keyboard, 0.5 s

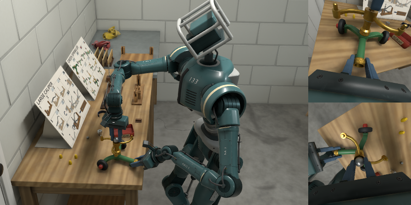R -168 980 1342, 0 100 1, -97 -1 26, 26. L -79 1086 1299, -75 57 35, 42 -1 91, 31. Base. Camera 1111, 0 51 86, 100 -1 0

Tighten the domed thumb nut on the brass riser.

R> f1 e23 x10 L> x11
